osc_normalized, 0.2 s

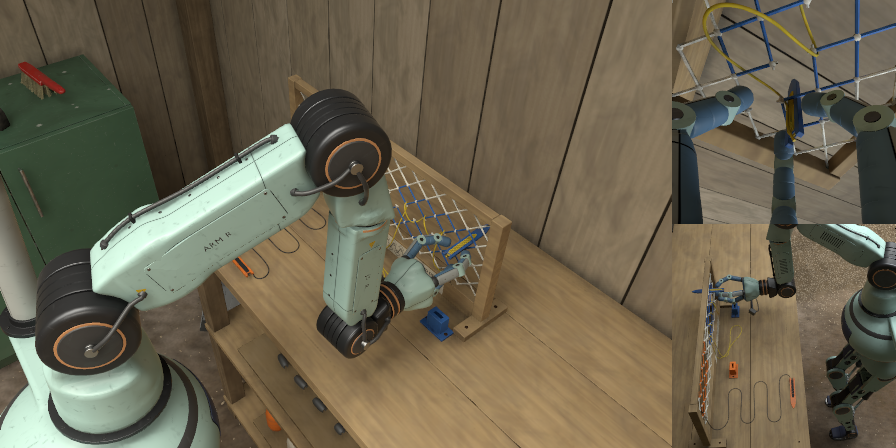R 562 -93 969, 100 6 -3, 3 0 100, 41, tips 0 -36 147, 21 12 146, -21 12 147. Base. Camera -51 -576 1742, 44 59 -68, 80 -60 -1

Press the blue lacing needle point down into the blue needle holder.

[-0.001, 0.003, 0.000, 0.000, 0.000, 0.000, 0.51, 0.000, 0.000, 0.000, -0.025, -0.019, 0.007, 0.025, -0.013, 0.007, 0.000, 0.000, 0.000]
